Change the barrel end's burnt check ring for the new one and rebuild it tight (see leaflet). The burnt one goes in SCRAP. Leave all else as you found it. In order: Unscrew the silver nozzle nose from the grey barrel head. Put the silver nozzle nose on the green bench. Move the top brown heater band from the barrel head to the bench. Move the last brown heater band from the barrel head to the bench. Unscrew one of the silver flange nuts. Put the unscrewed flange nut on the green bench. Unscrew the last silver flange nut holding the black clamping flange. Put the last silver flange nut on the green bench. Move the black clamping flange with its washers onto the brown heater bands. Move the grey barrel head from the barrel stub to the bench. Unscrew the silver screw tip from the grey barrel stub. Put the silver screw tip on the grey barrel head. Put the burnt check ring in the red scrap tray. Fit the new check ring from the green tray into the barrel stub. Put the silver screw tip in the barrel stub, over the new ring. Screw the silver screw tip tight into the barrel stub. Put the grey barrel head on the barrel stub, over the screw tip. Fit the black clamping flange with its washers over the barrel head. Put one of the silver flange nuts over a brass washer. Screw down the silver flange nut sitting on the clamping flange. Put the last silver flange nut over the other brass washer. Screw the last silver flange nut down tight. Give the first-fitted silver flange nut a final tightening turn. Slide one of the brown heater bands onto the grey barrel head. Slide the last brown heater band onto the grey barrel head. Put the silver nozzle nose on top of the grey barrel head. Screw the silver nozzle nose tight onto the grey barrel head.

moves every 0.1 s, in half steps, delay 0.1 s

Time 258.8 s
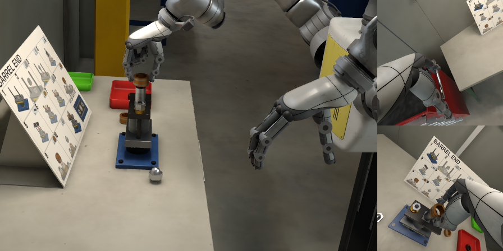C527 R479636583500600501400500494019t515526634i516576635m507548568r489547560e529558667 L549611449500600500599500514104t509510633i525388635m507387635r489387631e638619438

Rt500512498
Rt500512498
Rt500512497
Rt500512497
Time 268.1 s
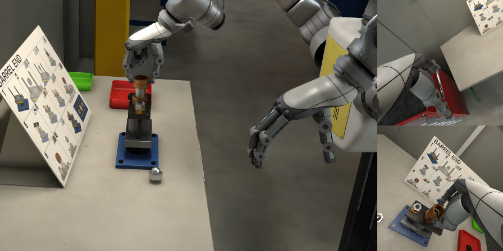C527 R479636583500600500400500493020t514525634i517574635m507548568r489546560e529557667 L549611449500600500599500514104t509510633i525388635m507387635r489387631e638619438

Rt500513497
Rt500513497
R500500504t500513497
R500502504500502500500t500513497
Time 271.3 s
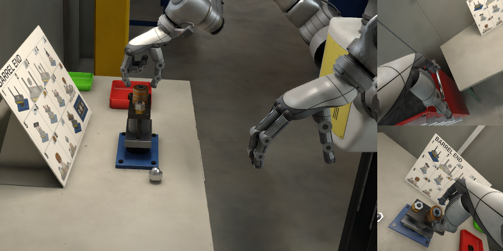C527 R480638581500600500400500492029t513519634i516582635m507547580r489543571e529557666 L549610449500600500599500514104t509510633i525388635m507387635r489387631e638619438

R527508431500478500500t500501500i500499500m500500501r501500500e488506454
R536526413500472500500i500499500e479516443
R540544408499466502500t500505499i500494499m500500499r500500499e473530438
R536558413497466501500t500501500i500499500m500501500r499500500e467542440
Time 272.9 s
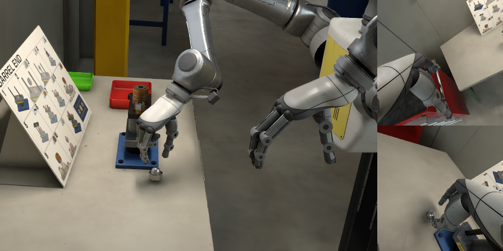C527 R492672549500600500420500440025t514522634i516579635m507547580r489544571e514582645 L549611449500600500599500514104t509510633i525388635m507387635r489387631e638619438

R503510503
R504526501500502500500
R504544501
R501552503
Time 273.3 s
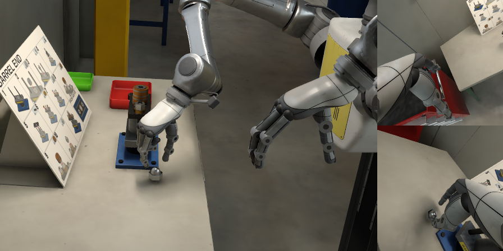C527 R492678548500600500420500440025t514522634i516579635m507547580r489544571e512587644 L549611449500600500599500514104t509510633i525388635m507387635r489387631e638619438

R501540503
R503520503t501503500i500499500
R503508503t501506500i500496500
R501504503t501506500
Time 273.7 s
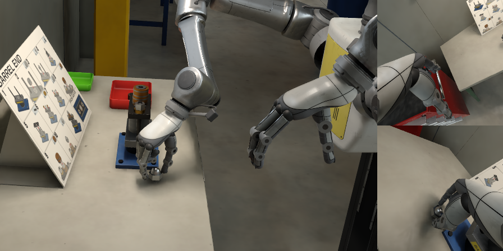C527 R492684549500600500420500440022t514524634i517578635m507547580r489544571e511592644 L549611449500600500599500514104t509510633i525388635m507387635r489387631e638619438

R501504503t501506500i500496500
Rt501505500i500496500
Rt500500499i500496500
Rt500499500i500496500
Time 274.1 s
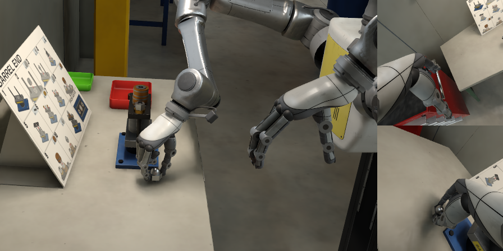C527 R492685549500600500420500440015t515529634i517574635m507547580r489544571e511593644 L549611449500600500599500514104t509510633i525388635m507387635r489387631e638619438

Rt500503499i500498499
Rt501511498i501492498m500500498r500500498
Rt502517496i502486496m500500496r500500497
Rt501518495i502484495r500500497
Rt501516496m500500497r500500497
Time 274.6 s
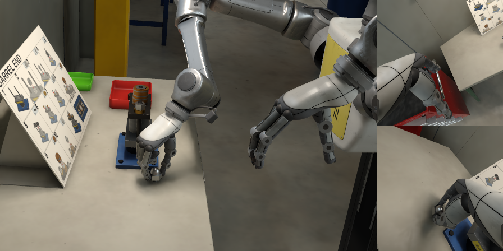C527 R492685549500600500420500440012t515531634i517572635m507547577r489544569e511593644 L549611449500600500599500514104t509510633i525388635m507387635r489387631e638619438

Rt501516496m500500497r500500497
R502496501t501516496m500500497r500500497
R502488501t501516495i502485496m500500497r500501497
R501476503t501516495m500500497r500501497e506478496
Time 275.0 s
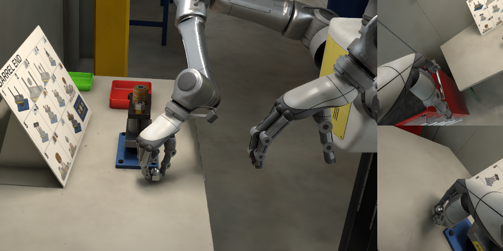C527 R492685549500600500420500440012t515531634i517572635m507547574r489544565e511592644 L549611449500600500599500514104t509510633i525388635m507387635r489387631e638619438

R500448504500496500500t501516495m500500497r500501497e512454502
R500418506500494500500t501516496m500500497r500501497e519434512
R499396514500492500500t501516496m500500497e528418522
R495390524500490500500t501516496m500501498r500501498e535412531
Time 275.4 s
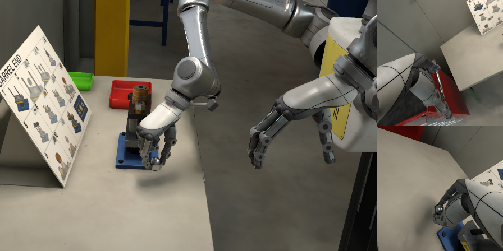C527 R492672549500600500422500438012t515531634i517572635m507547570r489545562e515580647 L549611449500600500599500514104t509510633i525388635m507387635r489387631e638619438

R489388534500490500500t501516495m500501498r500501499e538416540
R484392545500492500500t501516495m500501499r500501499e542422546
R479398559500490500500t501516495m500501499
R476408568501490498500t501515495
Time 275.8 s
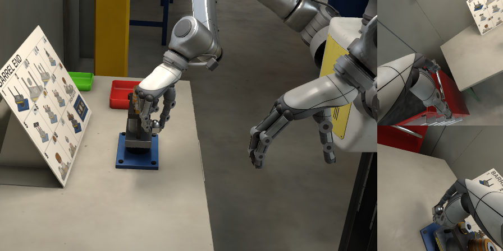C527 R489650557499600500426499433012t515532634i517572635m507548568r489546560e524563659 L549611449500600500599500514104t509510633i525388635m507387635r489387631e638619438

R469422580501490498500t501515495
R466438588500492500500t501515496
R467460586502492501500t501515496e527488562
R473482575502494501500t501515496e520498548
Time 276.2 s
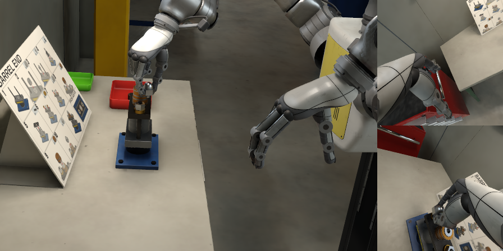C527 R482635574500600499431499428013t515531634i517572635m507549567r489546560e531557674 L549611449500600500599500514104t509510633i525388635m507387635r489387631e638619438

R483500549502496501500t501516496e507506531
R492512527t501516496e497510514
R498510510501498498500t501516496e496506500
Rt501516495
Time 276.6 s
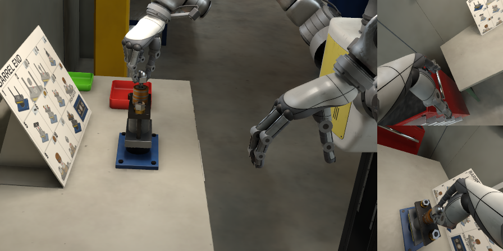C527 R479635583500600500433500426013t515531634i517572635m507549567r489546560e532558679 L549611449500600500599500514104t509510633i525388635m507387635r489387631e638619438

R504498501500500500500t500516495
Rt500516495
Rt500516495
R501498503t500516496
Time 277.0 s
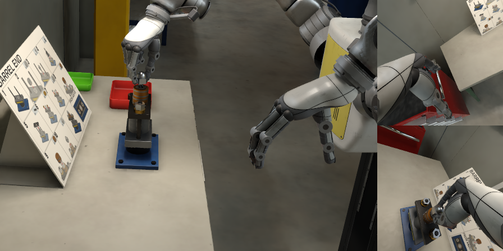C527 R479636583500600500433500425013t515531634i517572635m507549567r489546560e532558679 L549611449500600500599500514104t509510633i525388635m507387635r489387631e638619438

R500500504t500516496
R502504507t500516496
R502506505t500516495
R503508503t500516495
R503508503t500516495
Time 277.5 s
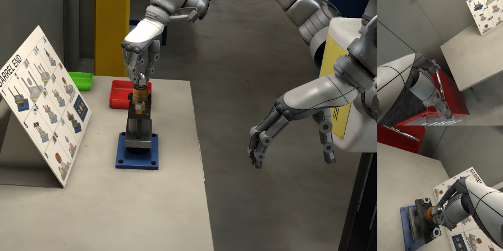C527 R479637583500600500433500425013t515531634i517572635m507549567r489546560e532559679 L549611449500600500599500514104t509510633i525388635m507387635r489387631e638619438

R501504503t500516495
Rt500515495
Rt500516495
Rt500516495
Rt500516496
R501498503500504500500t500516496
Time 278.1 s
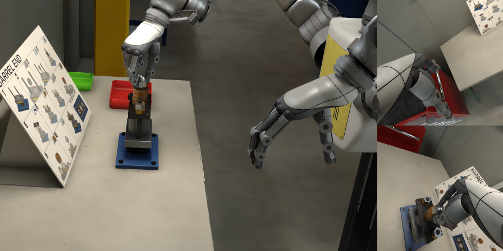C527 R479638583500600500433500425013t515531634i517572635m507549567r489546560e532560679 L549611449500600500599500514104t509510633i525388635m507387635r489387631e638619438

R501498503500530500500t500516496
R503498503500556500500t500516495
R504500501499568502500t500516495
R504500501499570502500t500516495
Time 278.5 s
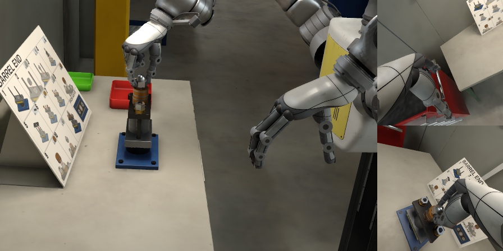C527 R479638583500600500413500451013t515531634i517572635m507549567r489546560e531558676 L549611449500600500599500514104t509510633i525388635m507387635r489387631e638619438

R504498501500572500500t500516495e497476437
R502498501502568501500t500516495
R502496501502542501500t500516495
R504492501t500516495
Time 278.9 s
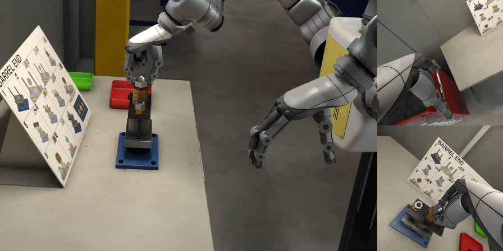C527 R479638583500600500400500494013t515531634i517572635m507549567r489546560e531554665 L549611449500600500599500514104t509510633i525388635m507387635r489387631e638619438

R503492503500502500500t500516495
Rt500516495
Rt500517495
Rt500517495
Rt500512497i501488497
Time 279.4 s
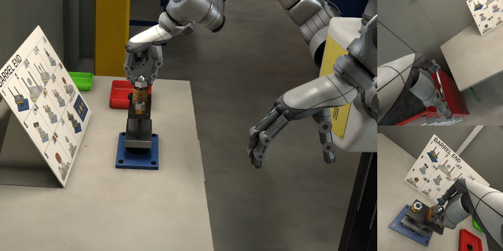C527 R479638583500600500400500494013t515531634i517572635m507549567r489546560e531553665 L549611449500600500599500514104t509510633i525388635m507387635r489387631e638619438

Rt500504499i500496499
Rt500499500i500501500
hold
Rt500499500
R501500503t500499500i501500500
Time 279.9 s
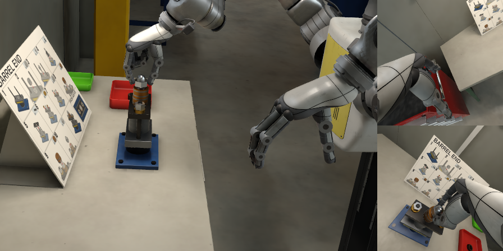C527 R479637583500600500400500494016t515529634i517574635m507549567r489546560e532553665 L549611449500600500599500514104t509510633i525388635m507387635r489387631e638619438

Rt499497500i500502500
Rt499494500i500506500m500499504r500499503
Rt499494500i499506500m500498507r500499506
Ri499503500m500498508r500499506
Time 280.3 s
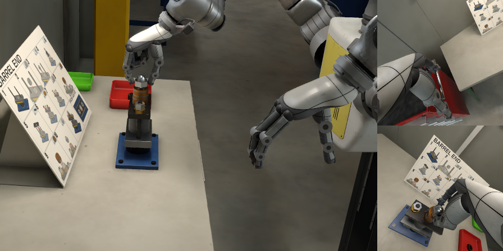C527 R479637583500600500400500494021t514525634i517578635m507548569r489546562e532553665 L549611449500600500599500514104t509510633i525388635m507387635r489387631e638619438

Rm500499508r500499506
Rr500499505
R503498499m500501504r500498504
R501496481r500499503
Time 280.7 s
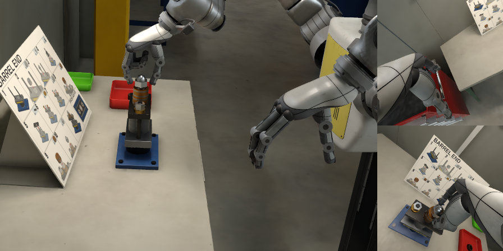C527 R479637583500600500400500494024t514522634i516579635m507546579r489544569e531553665 L549611449500600500599500514104t509510633i525388635m507387635r489387631e638619438

R503496465
R517498472e500494468
R529498498
R521496545
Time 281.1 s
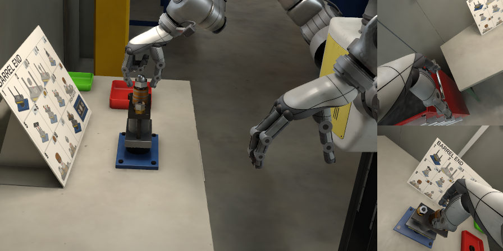C527 R481637577500600500400500494025t514522634i516579635m507547580r489543571e532552660 L549611449500600500599500514104t509510633i525388635m507387635r489387631e638619438

R503498576
R469502563e501512541
R448500518i500493499e490512498
R460498461i500498500e481510450
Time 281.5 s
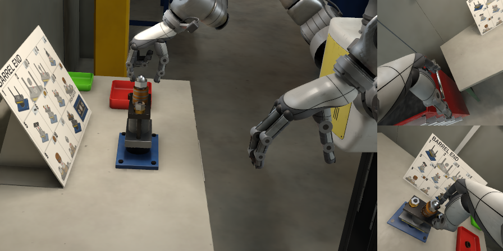C527 R478637588500600500400500494025t514522634i516580635m507547580r489543571e532554668 L549610450500600500599500514104t509510633i525388635m507387635r489387631e638619438

R495500425e481504426
R536498441e496494449
R555498485t502509499e508486490
R542498546t501503500e515490540
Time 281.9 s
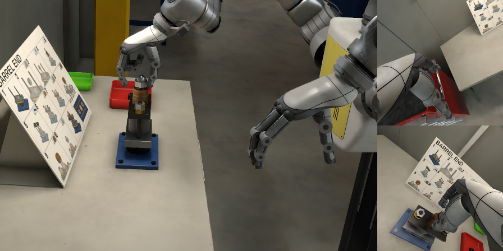C527 R479637577500600501400500494026t514521634i516579636m507547580r489543571e532552660 L549611448500600501599500514104t509510633i525388635m507387635r489387631e638619438

R510498579e513500565
R469500563
R448500518t500499500i500493499
R460500459i500498500
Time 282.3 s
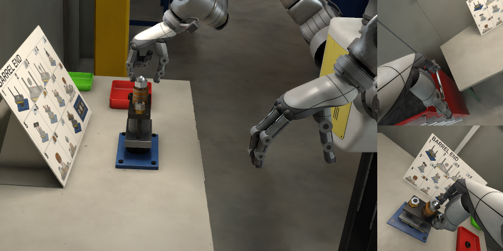C527 R478637588500600500400500494024t514523634i516580636m507547580r489543571e532554668 L550610450500600500599500514104t509510633i525388635m507387635r489387631e638619438

R495500425
R535498443i500501500e499490448
R556498488t502509500e513482488
R543498545e516488536
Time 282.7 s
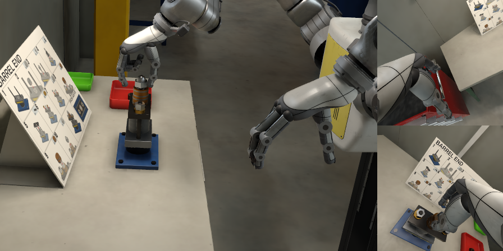C527 R479638577500600501400500494026t514521634i516579636m507547580r489543571e532552660 L549611448500600500599500514104t509510633i525388635m507387635r489387631e638619438

R511496577t500501500e513500565
R470500561e500512543
R448500518i499493500
R460500461
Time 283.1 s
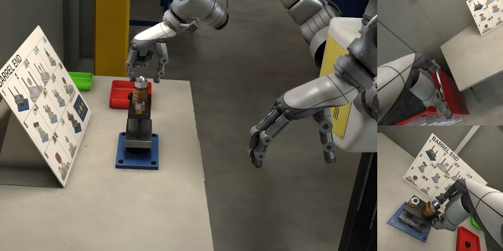C527 R478637588500600500400500494025t514523634i516580635m507547580r489543571e532554668 L550610450500600500599500514104t509510633i525388635m507387635r489387631e638619438

R495500425i500499500
R535498443e499490448
R554498487t501509499
R543498545t501503500
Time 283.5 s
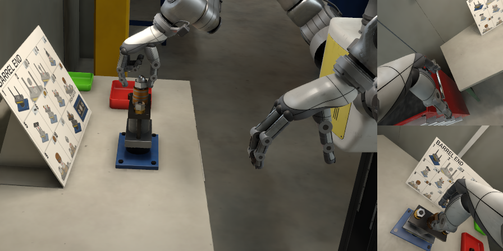C527 R479638577500600501400500494026t514521634i516579636m507547580r489543571e532552660 L549611448500600500599500514104t509510633i525388635m507387635r489387631e638619438

R511498577t500501500
R469500563
R448500518t500499500i500493499e488514498
R462498460i500498500e482506448
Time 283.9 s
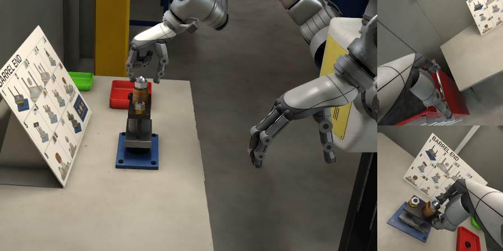C527 R478637588500600500400500494024t514523634i516580636m507547580r489544571e532554668 L549610450500600500599500514104t509510633i525388635m507387635r489387631e638619438

R495500425e484502425
R535498443i500501500e496494449
R554498487t502509500e508488490
R541496544t501503500e515490540
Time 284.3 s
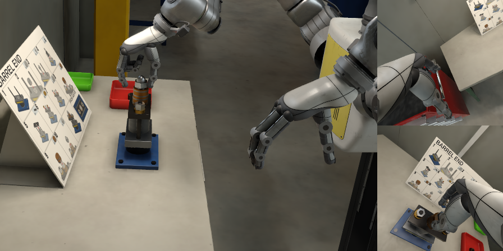C527 R479638577500600501400500494026t514521634i516579635m507547580r489544571e532552660 L549611448500600501599500514104t509510633i525388635m507387635r489387631e638619438

R511498577e513500565
R470500561
R448500518i499493500
R460500459i500498500
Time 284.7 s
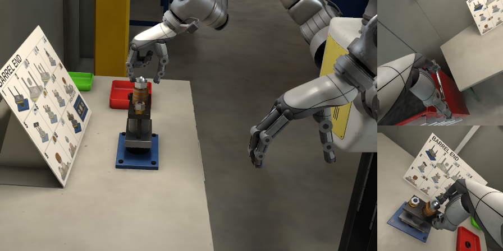C527 R478637588500600500400500494025t514523634i516580635m507547580r489544571e532554668 L550610450500600500599500514104t509510633i525388635m507387635r489387631e638619438

R495500425e484502425
R535498443e499490448
R557498486t502509499e511484489
R543498545e515490538
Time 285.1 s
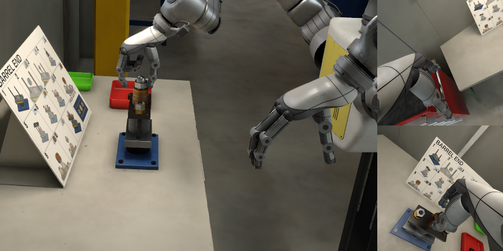C527 R479638577500600501400500494026t514521634i517579635m507547580r489544571e532552660 L549611448500600500599500514104t509510633i525388635m507387635r489387631e638619438

R510498579t500501500
R469500563t500499500
R448500518i499493499
R460500459
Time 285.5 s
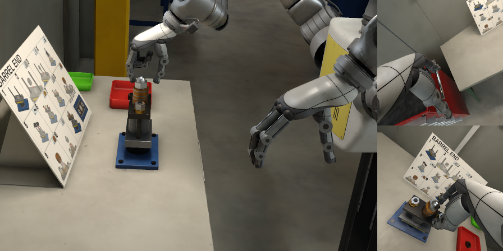C527 R478638588500600500400500494024t514523634i517580635m507547580r489544571e532554668 L549610450500600500599500514104t509510633i525388635m507387635r489387631e638619438

R493500424i500499500e484500425
R535498443i500501500
R557498486t501509499
R543498545t501504500
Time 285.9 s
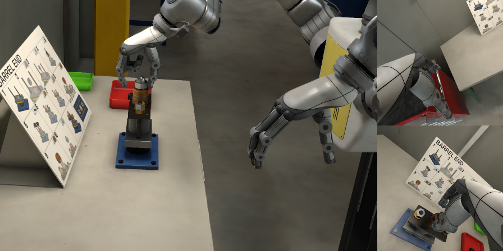C527 R479638577500600501400500494026t514521634i516579635m507547580r489543571e531552660 L549611448500600501599500514104t509510633i525388635m507387635r489387631e638619438

R510496579t500501500e514498563
R469500563i499497500e503508542
R448500518i500493499e488514498
R460500459i500498500
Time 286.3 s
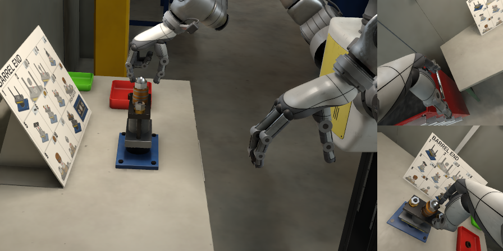C527 R478638588500600500400500494025t514523634i516580635m507547580r489544571e532554668 L550610450500600500599500514104t509510633i525388635m507387635r489387631e638619438

R488498425
R504498439
Rt502510500
Rt501507500
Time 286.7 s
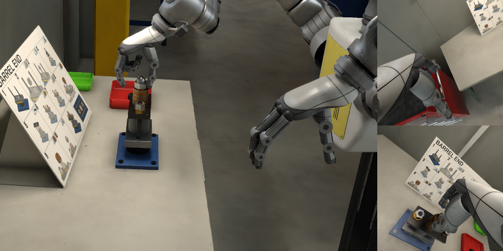C527 R475638577500600501400500494027t514520634i516579635m507547580r489544571e530554658 L550611448500600500599500514104t509510633i525388635m507387635r489387631e638619438

R502498507t500502500
hold
Rt500499500
R518498503
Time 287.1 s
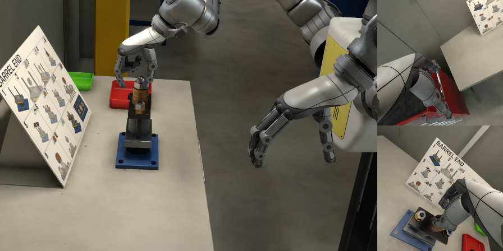C527 R475638577500600500400500494024t514523634i516579635m507547580r489544571e530554658 L549611449500600500599500514104t509510633i525388635m507387635r489387631e638619438

R547498505
R553498529e517484522
R528498565e520490553
R488498568
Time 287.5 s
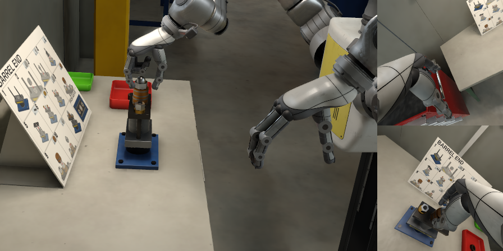C527 R483638581499600500400499494026t514522634i517583636m507547580r489543571e533552665 L549611449500600500599500514104t509510633i525388635m507387635r489387631e638619438

R455500543
R450498489i500496500
R475500437i500499500
R514500430e489496434
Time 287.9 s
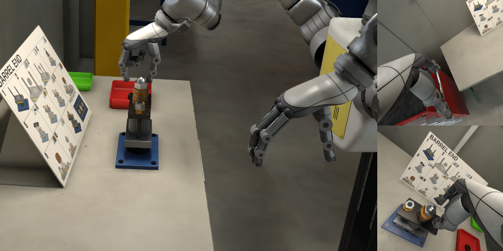C527 R475638585500600500400500494028t513519635i516579636m507547580r489544571e530555663 L549610450500600500599500514104t509510633i525388635m507387635r489387631e638619438

R550498459t501509499e505484465
R554498517t501507499e514486514
R529496569t500502500e515496560
R488498575e507506559
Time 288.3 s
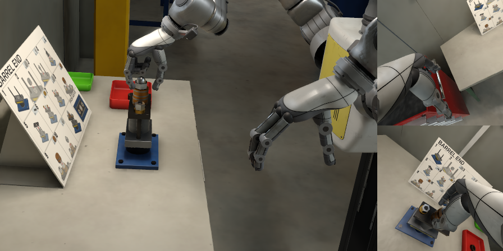C527 R483638580499600500400499494025t514523634i517582636m507547580r489543571e533552665 L549611448500600500599500514104t509510633i525388635m507387635r489387631e638619438

R453502544t500499500e493514523
R451500487
R476500435
R505498442
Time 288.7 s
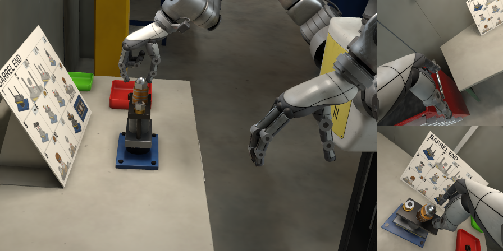C527 R475638585500600500400500495029t513518634i516579635m507547580r489544571e531554663 L549610449500600500599500514104t509510633i525388635m507387635r489387631e638619438

R527496485t502510500
R526498527t501509500
R515498527t501504500
Rt500501500
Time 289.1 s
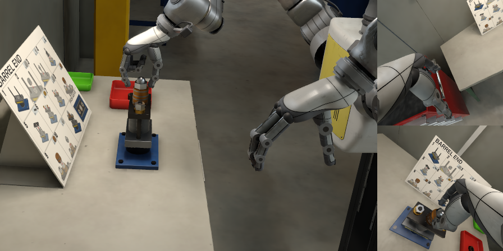C527 R479638582500600500400500494024t514523634i516579635m507547580r489544571e531553664 L549611449500600500599500514104t509510633i525388635m507387635r489387631e638619438

Rt500499500
Rt500498500
hold
R502498505
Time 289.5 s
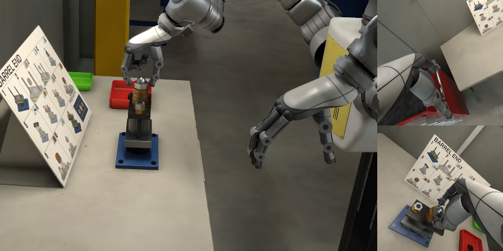C527 R479638582500600500400500494024t514523634i516579635m507547580r489544571e531553664 L549611449500600500599500514104t509510633i525388635m507387635r489387631e638619438

hold
hold
R500498504
R502498505
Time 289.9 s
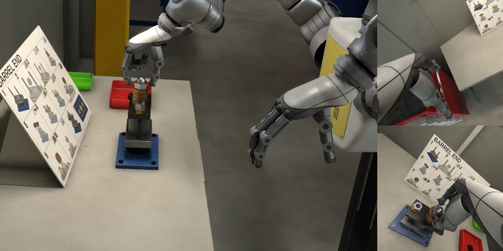C527 R479638583500600500400500494025t514522634i516579635m507547580r489544571e531553664 L549611449500600500599500514104t509510633i525388635m507387635r489387631e638619438

hold
hold
hold
R502498501500514500500t500502500i500498500e502494479
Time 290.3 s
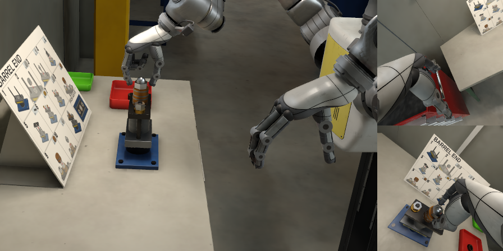C527 R479638583500600500400500494025t514522634i516579635m507547580r489544571e531553665 L549611449500600500599500514104t509510633i525388635m507387635r489387631e638619438

R501498503500524500500t501505500i500495500
R502498501500518500500i500495500
Rt501505500i500495500
Rt501504500i500495500
